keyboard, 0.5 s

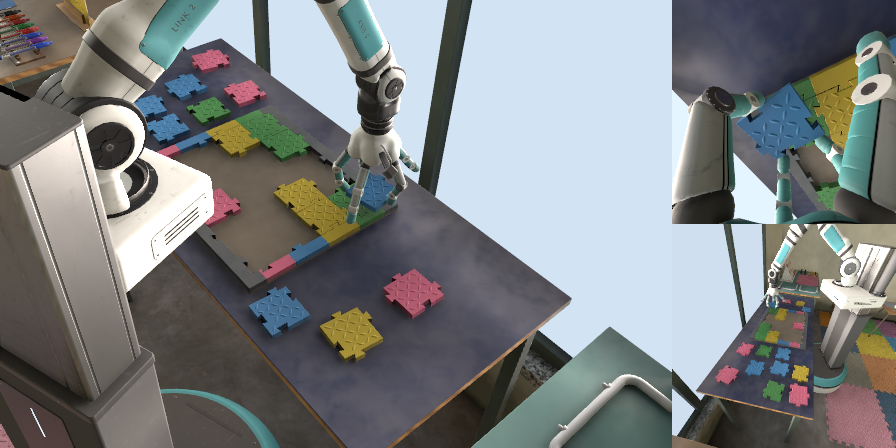R 101 872 1000, 0 100 -1, -76 1 65, 85, tips 0 -50 147, 106 -34 135, 30 41 147, -30 41 146, -105 -34 136. Base. Camera 938, 2 70 71, 100 -3 0

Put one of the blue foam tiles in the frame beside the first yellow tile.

> a130 r1 w58 e4 x16 thumb 0 2 -1 middle 0 -1 0 ring 0 -2 0
